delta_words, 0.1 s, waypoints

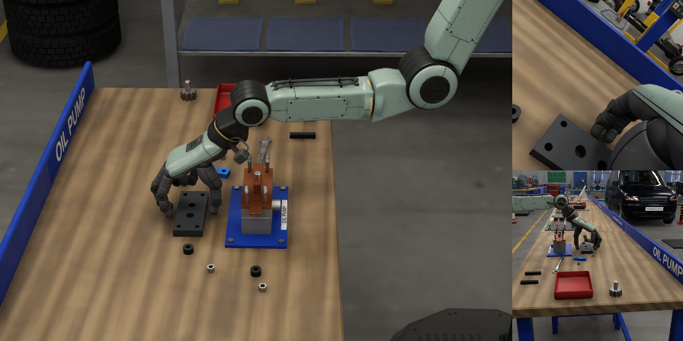R -148 1017 1393, 0 100 0, -100 0 4, 71, tips 20 11 149, 31 100 150, 8 103 149, -13 48 79. Base. Camera 1859, -1 56 83, 100 2 0

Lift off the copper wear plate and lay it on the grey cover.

R right 1 up 18 near 1 tipaway 0 close 21t501516499i499493500m500492499r500500497 B500500500
